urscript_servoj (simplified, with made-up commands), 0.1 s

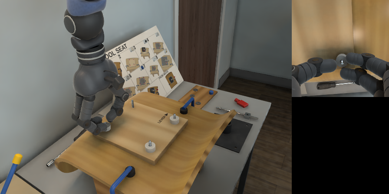R joints -12 123 3 113 -68 25 92, 578 -626 229, -1 1 -100, 87 50 0, 10, tips 0 -18 159, 15 19 161, -15 10 159. Torso joints 600. Base. Camera 601 -107 625, -21 -81 -54, -95 29 -7
servoj([-0.2044, 2.1394, 0.0526, 1.9651, -1.1790, 0.4427, 1.6032])
rq_move(238)
set_thumb([0.000, -0.018, 0.159])
set_index([0.015, 0.019, 0.161])
set_middle([-0.015, 0.010, 0.159])
set_torso([0.600])
set_base([0.000, 0.000, 0.0000])

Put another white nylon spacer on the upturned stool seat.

servoj([-0.1232, 2.1367, -0.0056, 1.9644, -1.2093, 0.4629, 1.5496])
rq_move(225)
set_thumb([0.000, -0.023, 0.159])
set_index([0.015, 0.022, 0.161])
set_middle([-0.015, 0.017, 0.159])
set_base([0.000, 0.000, -0.0006])
